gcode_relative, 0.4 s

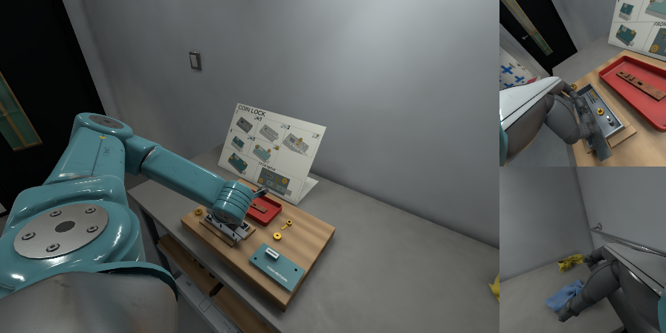R 425 -269 226, 36 77 -53, 92 -38 6, 96, tips 15 -12 123, 21 106 124, 4 106 125. L 322 467 78, 24 3 -97, 23 -97 3, 7, tips 18 -31 107, 18 -61 108, 7 -45 62. Base. Head 55 34. Camera 125 72 569, 48 68 -55, 82 -58 0

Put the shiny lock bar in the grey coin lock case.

T2 G91 G1 X-0.8 Y-0.2 Z-1.6 A-0.1 B-0.2 C0.2 S0.0
